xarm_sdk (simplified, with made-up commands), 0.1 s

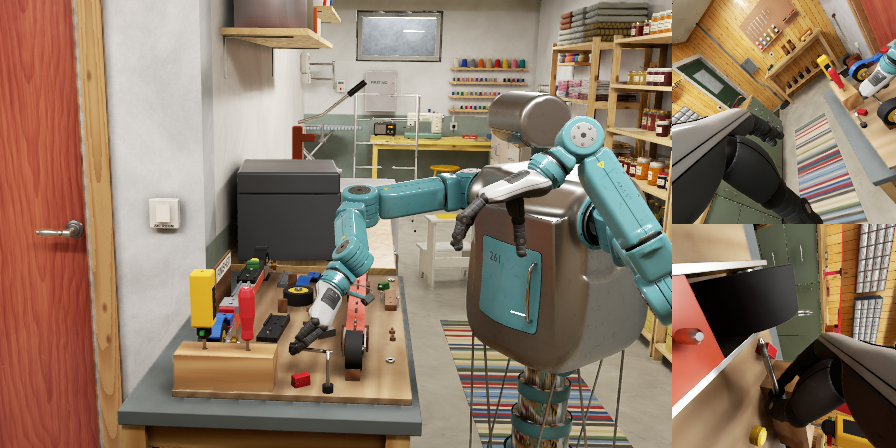R 654 -29 950, 54 -31 -78, 49 87 0, 9, tips 16 29 124, 15 61 125, 6 45 62. L 458 312 1217, 17 -5 -98, -95 25 -17, 96, tips 15 12 123, 21 -106 124, 4 -106 125. Base. Camera 1207 1203 1495, -45 -87 -21, -89 46 1
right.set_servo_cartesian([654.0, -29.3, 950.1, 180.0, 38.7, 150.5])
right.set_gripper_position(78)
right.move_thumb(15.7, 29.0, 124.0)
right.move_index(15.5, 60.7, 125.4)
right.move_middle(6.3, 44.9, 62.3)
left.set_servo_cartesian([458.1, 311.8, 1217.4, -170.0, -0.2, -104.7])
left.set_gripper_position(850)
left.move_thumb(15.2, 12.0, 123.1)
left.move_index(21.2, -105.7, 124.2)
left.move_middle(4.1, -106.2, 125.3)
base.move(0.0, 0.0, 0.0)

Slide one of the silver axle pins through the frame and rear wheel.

right.set_servo_cartesian([649.0, -26.8, 949.9, 179.7, 37.8, 150.6])
right.set_gripper_position(0)
right.move_thumb(16.3, 36.9, 122.0)
right.move_index(16.5, 53.4, 123.3)
right.move_middle(6.3, 45.0, 62.4)
left.set_servo_cartesian([458.0, 311.8, 1217.4, -170.0, -0.2, -104.7])
base.move(0.1, 0.1, 0.0)
